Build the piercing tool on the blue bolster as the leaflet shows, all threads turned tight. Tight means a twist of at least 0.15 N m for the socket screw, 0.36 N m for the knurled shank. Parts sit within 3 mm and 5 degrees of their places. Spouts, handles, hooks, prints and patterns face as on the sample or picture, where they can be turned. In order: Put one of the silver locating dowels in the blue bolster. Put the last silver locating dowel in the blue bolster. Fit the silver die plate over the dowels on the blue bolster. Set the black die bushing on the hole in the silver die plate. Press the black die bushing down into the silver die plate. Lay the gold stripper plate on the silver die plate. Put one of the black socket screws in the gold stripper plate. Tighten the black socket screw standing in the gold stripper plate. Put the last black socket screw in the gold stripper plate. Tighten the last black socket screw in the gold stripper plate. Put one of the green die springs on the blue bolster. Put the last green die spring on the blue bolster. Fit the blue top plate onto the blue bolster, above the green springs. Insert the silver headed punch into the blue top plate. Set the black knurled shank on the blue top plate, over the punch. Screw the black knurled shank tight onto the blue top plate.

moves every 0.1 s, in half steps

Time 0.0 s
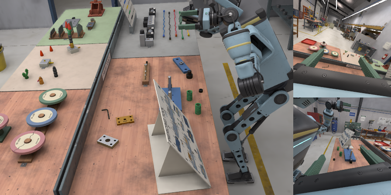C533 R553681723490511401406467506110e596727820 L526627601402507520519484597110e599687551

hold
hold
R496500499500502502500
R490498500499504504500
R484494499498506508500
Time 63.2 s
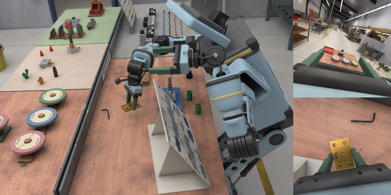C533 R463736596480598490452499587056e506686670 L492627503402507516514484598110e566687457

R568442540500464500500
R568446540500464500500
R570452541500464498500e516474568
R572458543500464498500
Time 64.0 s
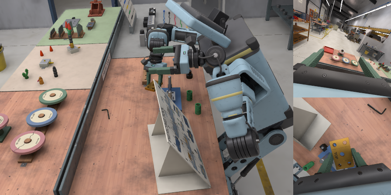C533 R495719615489597481413500550056e513679699 L492627503402507516514484598110e566687457

R581490548500464498500
R577500547500464500500
R570514543500464500500
R554534532500464498500e525520539
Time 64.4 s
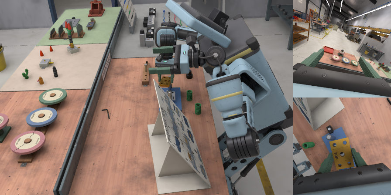C533 R511721624494597478403500525056e519681710 L492627503402507516514484598110e566687457

R536552522500466498500e519530530
R520562511500472500500e513538516
R507562504500480500500e508538510
R502546500500490500500e505528505
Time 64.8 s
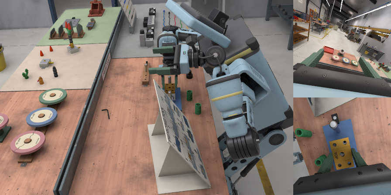C533 R514734626499598478400500506056e522688714 L492627503402507516514484598110e566687457

R500530500e502516500
R500512500
hold
hold
hold
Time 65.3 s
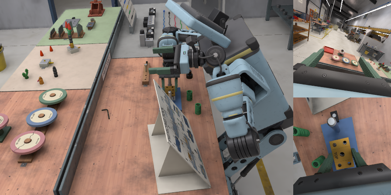C533 R514737626499598478400500506056e523690715 L492627503402507516514484598110e566687457

R500504500
R502512500
R502514500
R500514500
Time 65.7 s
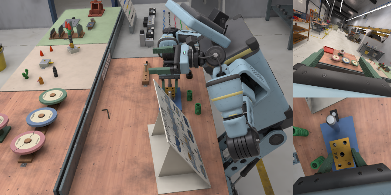C533 R515739626499598478400500506056e523692715 L492627503402507516514484598110e566687457

R500514500
R500516500500498500500
R500516500
R500514500
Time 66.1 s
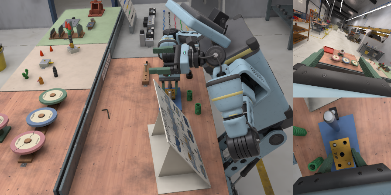C533 R515742627499598478400500505056e523694715 L492627503402507516514484598110e566687457

hold
R500504500500500500500
hold
hold
R500498500
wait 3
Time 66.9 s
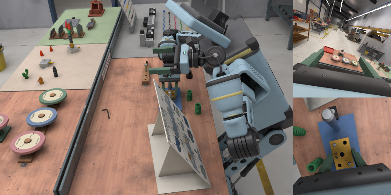C533 R515743627499597477400500505056e523694715 L492627503402507516514484598110e566687457

R500500500500500500512
hold
R500502500
hold
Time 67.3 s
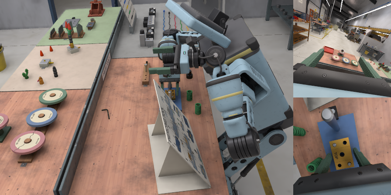C533 R515743627499597477400500505068e524695715 L492627503402507516514484598110e566687457

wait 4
E494500
E473500
E442500
E415500
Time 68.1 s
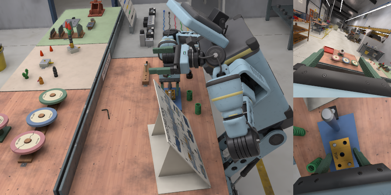C533 R515743627499597477400500505068e524695715 L492627503402507516514484598110e566687457

E404500
E415500
E444500
hold
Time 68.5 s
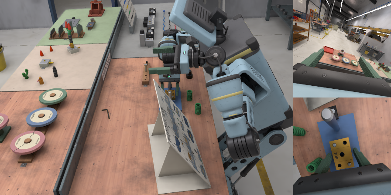C533 R515743627499597477400500505068e524695715 L492627503402507516514484598110e566687457

hold
hold
hold
hold
hold
